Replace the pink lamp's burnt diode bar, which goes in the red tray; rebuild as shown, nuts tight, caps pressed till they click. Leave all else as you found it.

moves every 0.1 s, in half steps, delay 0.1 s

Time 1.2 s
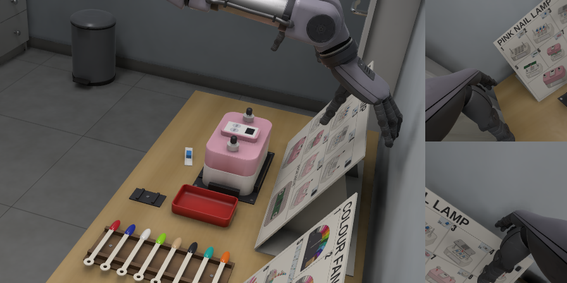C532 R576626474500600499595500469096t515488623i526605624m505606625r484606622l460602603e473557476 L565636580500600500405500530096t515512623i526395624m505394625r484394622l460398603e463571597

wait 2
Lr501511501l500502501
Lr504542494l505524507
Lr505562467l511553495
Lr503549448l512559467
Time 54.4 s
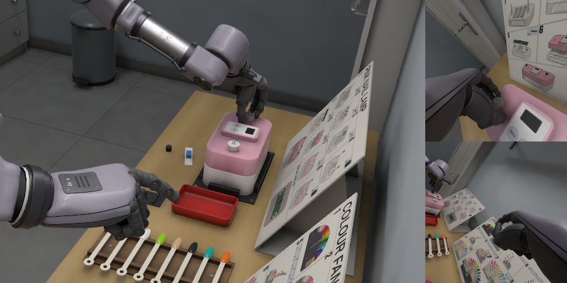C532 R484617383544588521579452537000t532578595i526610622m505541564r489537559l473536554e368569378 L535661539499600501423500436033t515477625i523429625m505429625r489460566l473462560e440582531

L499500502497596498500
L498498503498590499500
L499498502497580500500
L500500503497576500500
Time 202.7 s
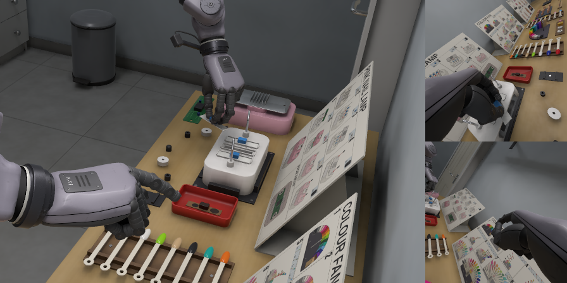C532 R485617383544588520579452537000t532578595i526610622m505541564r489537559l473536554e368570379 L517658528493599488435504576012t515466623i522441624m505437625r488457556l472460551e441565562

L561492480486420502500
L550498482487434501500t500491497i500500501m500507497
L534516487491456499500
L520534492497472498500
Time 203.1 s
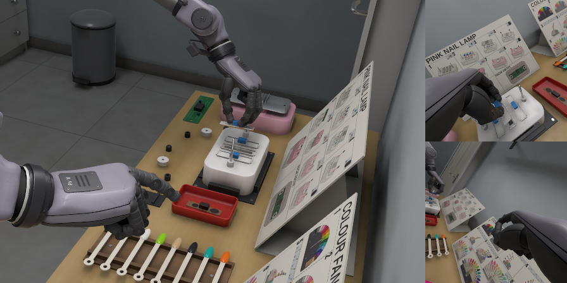C532 R485617383544588520579452537000t532578595i526610622m505541564r489537559l473536554e368570379 L529659524500597476406508534012t515466623i522441625m505437625r488457556l472460551e438571553

L510536497498486499500
L502528497
L502518501501498498500
L500512500
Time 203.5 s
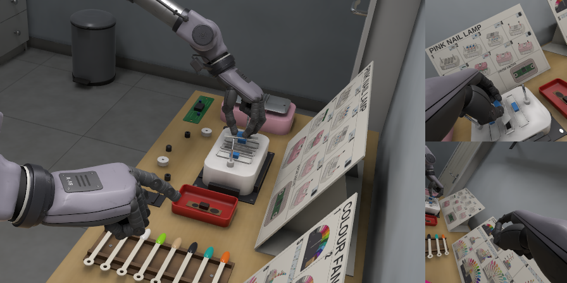C532 R485617383544588520579452537000t532578595i526610622m505541564r489537559l473536554e368570379 L530664523502597476405509529012t515466623i522441625m505437625r488457556l472460551e439574548

L500506500
L500504500
hold
Lt500492498i500502499m500508497
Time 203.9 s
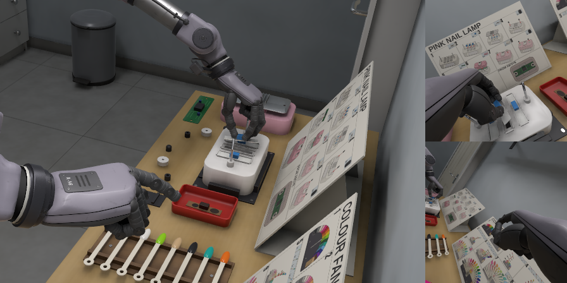C532 R485617383544588520579452537000t532578595i526610622m505541564r489537559l473536554e368570379 L530665523502597476405509529012t515466623i522441625m505437625r488457556l472460551e439575547

L499500502
hold
hold
hold
L497504500500520500500t499493498i500499500m500506498
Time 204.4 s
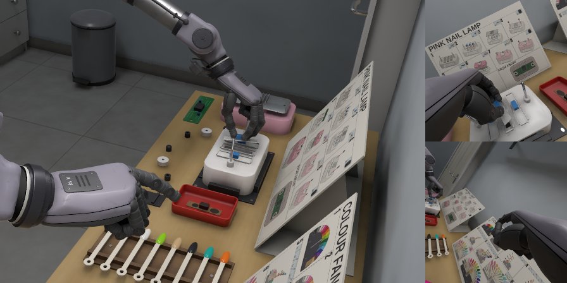C532 R485617383544588520579452537000t532578595i526610622m505541564r489537559l473536554e368570379 L530665523502597476405509529012t515466624i521441624m505437625r488457556l472460551e439575547

L497510500501536498500t499494498
L502514501500528497500
L500518497t500495499m500506498
L498520499
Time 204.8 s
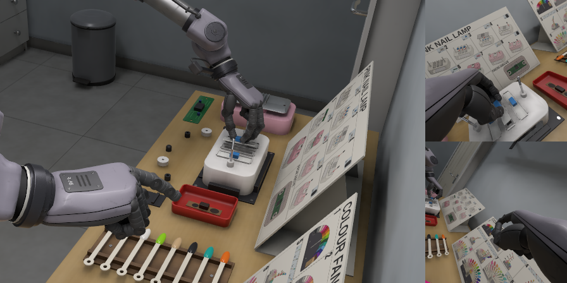C532 R485617383544588520579452537000t532578595i526610622m505541564r489537559l473536554e368570379 L529667523499597476412510546012t515466624i522441624m505437625r488457556l472460551e445574549

L500516500
L499508502i500499500
L493504503t499495498
L496504502502500504500
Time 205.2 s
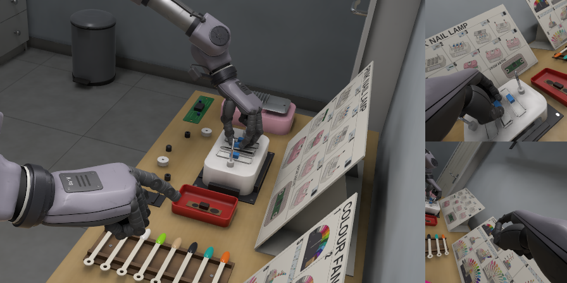C532 R485617383544588520579452537000t532578595i526610622m505541564r489537559l473536554e368570379 L529670523499597476412510546013t515466624i522440624m505437625r488457556l472460551e446575548

L499504502503500507500t499496499
L500504500503500510500r500501501
L502504501503500512500
L502502504503500510500
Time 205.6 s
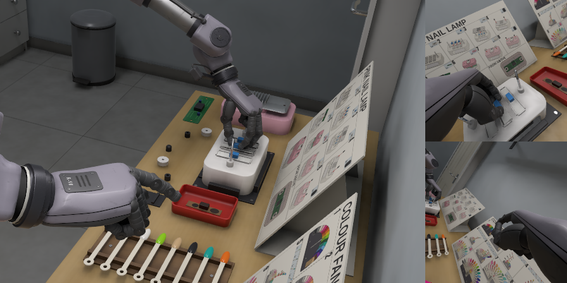C532 R485617383544588520579452537000t532578595i526610622m505541564r489537559l473536554e368570379 L529671524492597478411503546013t515466624i522440624m505436626r488458557l472460551e448576546

L500502507505500503500
L498502503518500496500
L496504495530500489500
L497504493527500490500
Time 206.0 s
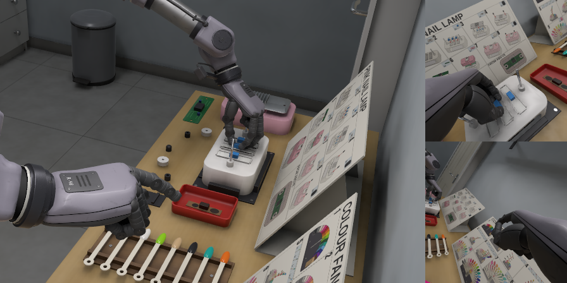C532 R485617383544588520579452537000t532578595i526610622m505541564r489537559l473536554e368570379 L529671524494599490411500546013t515466624i522440624m505436626r488458557l472460551e444578543

L498502496519500494500
L498502499
hold
hold
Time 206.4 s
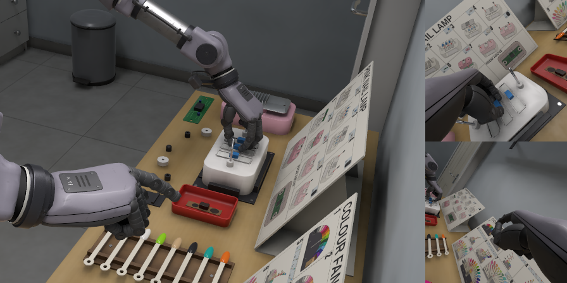C532 R485617383544588520579452537000t532578595i526610622m505541564r489537559l473536554e368570379 L529672523497600498411498546013t515466624i522440624m505436626r488458557l472460551e442579539

Lt500498499m500503498
Lt500499500m500501500
Lt500501500i500499500m500499500
hold
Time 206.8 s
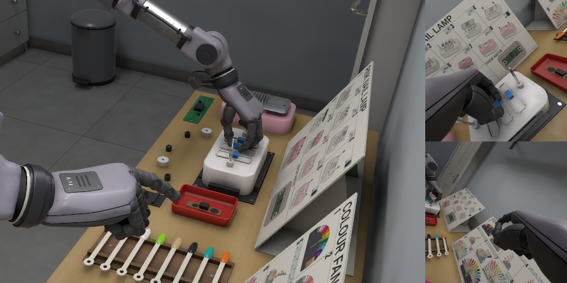C532 R485617383544588520579452537000t532578595i526610622m505541564r489537559l473536554e368570379 L529672523497600498411498546014t515467624i522440624m505436626r488458557l472460551e442579539

L500500500t500501500i500498500m500499500
Lt500502500i500498500m500499500
Lt500505500i501494500m500495500
Lt500506500i501491501m500494500r500501504l500501504
Lt500505500i501491501m500494500r500502506l501502505
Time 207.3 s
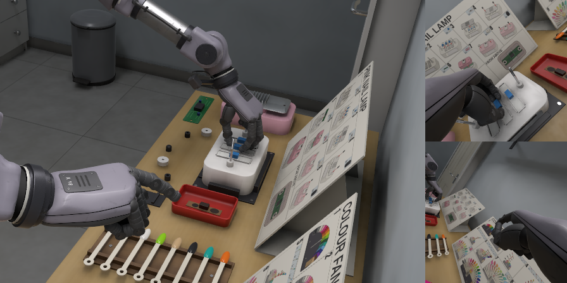C532 R485617383544588520579452537000t532578595i526610622m505541564r489537559l473536554e368570379 L529672524497600498411498546024t515472624i522434624m505431625r488458558l472461552e442579539

Li501492501m500499500r500502506l501502506
L500494500i501494501m500502500r500501505l500501504
L500482500
L500472500i500502500l500500501
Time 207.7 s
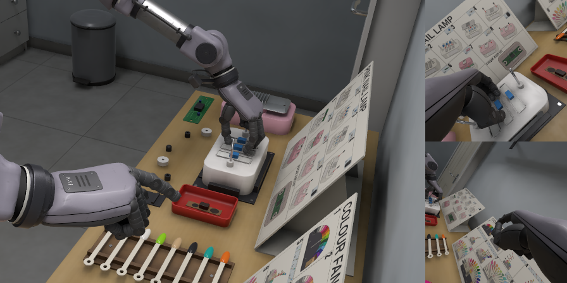C532 R485617383544588520579452537000t532578595i526610622m505541564r489537559l473536554e368570379 L529669524497600498411498546031t514474624i523426626m505431625r489460565l473462559e441579540

L500468500i500505500l500500501
L500474500t501501500
L500484500
L500492500
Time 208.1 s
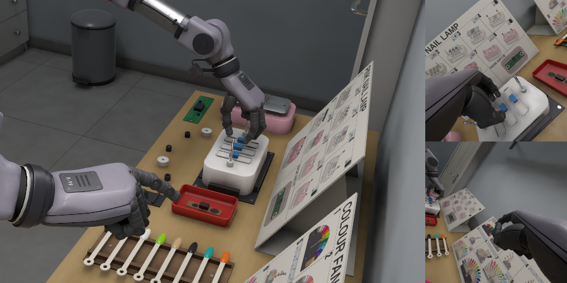C532 R484617383544588520579452537000t532578595i526610622m505541564r489537559l473536554e368570379 L529664524497600498411498546029t515475624i522431626m505431625r489460566l473462559e439577543

hold
L500498500
hold
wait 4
L500488500
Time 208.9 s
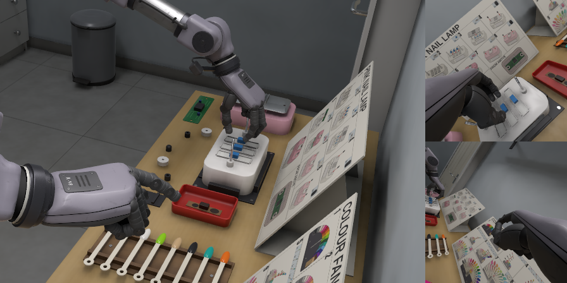C532 R485617383544588520579452537000t532578595i526610622m505541564r489537559l473536554e368570379 L529664524497600498411498546029t515475624i522431626m505431625r489460566l473462559e438577543

L500476500
L500460500
L500448500
L500456500
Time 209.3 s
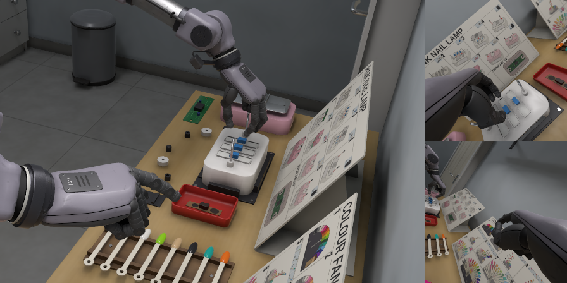C532 R484617383544588520579452537000t532578595i526610622m505541564r489537559l473536554e368570379 L529657523497600498411498546029t515475624i522431626m505431625r489460566l473462559e436574548

L500472500
L500486497
hold
hold
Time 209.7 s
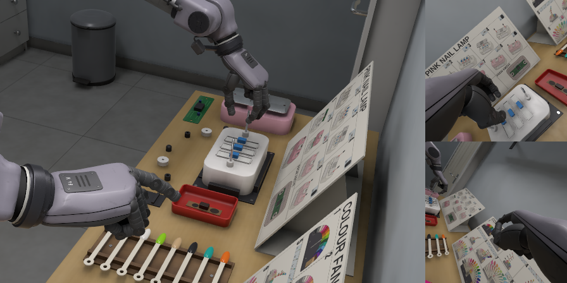C532 R485617383544588520579452537000t532578595i526610622m505541564r489537559l473536554e368570379 L529652523497600498411498546029t515475624i522431626m505431625r489460566l473462559e435573550

hold
B500504500
B500516500
B500532500
B500545500
